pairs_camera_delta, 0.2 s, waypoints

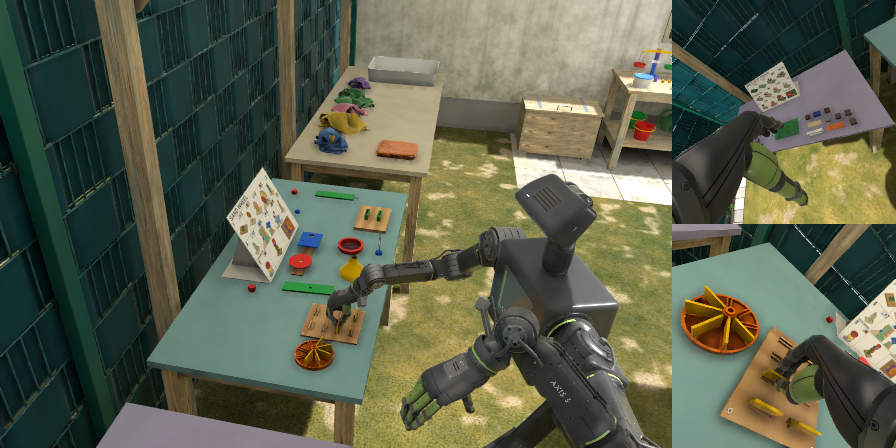R 8 324 1861, -2 85 52, -98 -13 17, 0, tips 15 40 123, 23 54 125, 6 54 125, -10 40 63, -21 39 57. L 184 336 1019, -2 85 52, 99 -5 12, 96, tips 15 12 123, 21 -106 124, 4 -106 125, -13 -107 122, -28 -104 102. Base. Camera 1282, 2 -85 -52

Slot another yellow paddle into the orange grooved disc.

R: position x=-1 y=-14 z=-10 rotation rx=+0.1 ry=-0.4 rz=-0.3 thumb thumb_x=+2 thumb_y=+15 thumb_z=-6 index index_x=-2 index_y=-9 index_z=-3 middle middle_x=-1 middle_y=-7 middle_z=-4 ring ring_x=+0 ring_y=+0 ring_z=-3 little little_x=+1 little_y=+0 little_z=-1 | L: position x=+0 y=+0 z=+0 rotation rx=+0.0 ry=+0.0 rz=+0.1 | base forward=+0 left=+0 turn_left=+0.0
